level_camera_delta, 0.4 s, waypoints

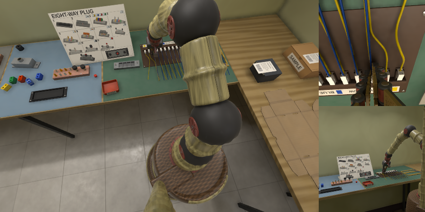R -39 705 740, -8 88 46, -99 0 -16, 1. Base. Camera 736, 0 91 42, 100 0 0

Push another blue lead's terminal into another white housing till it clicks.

R500501498501500500499 B500500500
